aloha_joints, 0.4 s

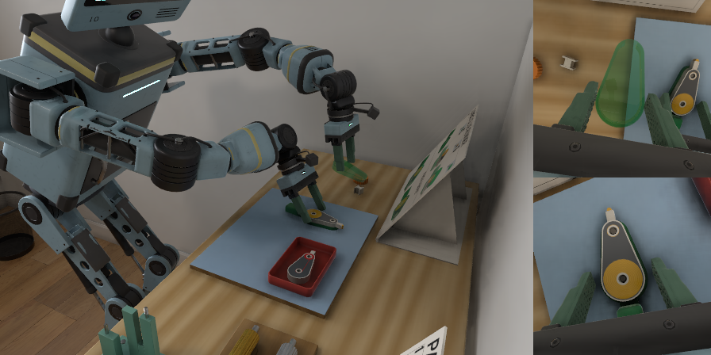R joints 104 3 -89 69 -138 84 88, 649 -9 835, 53 -18 -83, -31 -95 1, 66. L joints 132 7 -121 47 -64 68 18, 704 109 936, 20 -6 -98, -30 -95 0, 55. Torso joints 390. Base. Camera 813 -948 1419, -27 85 -46, 95 31 2
[2.295, 0.125, -2.105, 0.828, -1.120, 1.179, 0.306, 0.50, 1.810, 0.054, -1.547, 1.211, -2.410, 1.462, 1.530, 0.60, 0.390, 0.000, 0.000, 0.000]

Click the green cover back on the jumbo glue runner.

[2.296, 0.125, -2.105, 0.829, -1.120, 1.179, 0.307, 0.36, 1.835, 0.084, -1.531, 1.282, -2.392, 1.510, 1.540, 0.60, 0.390, 0.000, 0.000, 0.000]
